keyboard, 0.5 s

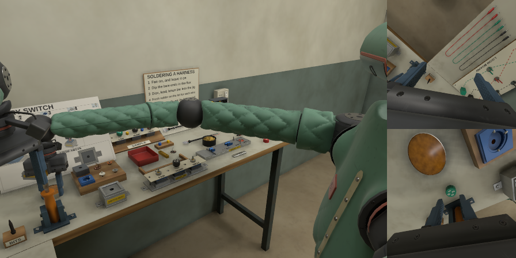R -452 474 658, 6 98 -16, 95 -1 32, 37. L -329 273 373, 0 100 0, -31 0 -95, 110. Base. Camera 535, 0 37 93, 100 1 0

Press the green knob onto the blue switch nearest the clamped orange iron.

R> f7 B 0 0 0.1
